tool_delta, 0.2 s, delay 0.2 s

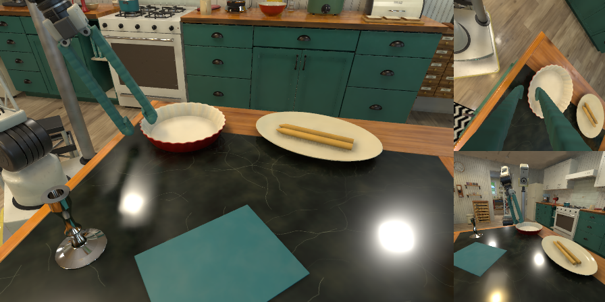R -255 380 700, 35 93 11, 89 -37 28, 46. Camera 447, 0 57 82, 100 0 0

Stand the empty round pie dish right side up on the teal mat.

R500500537499500500476
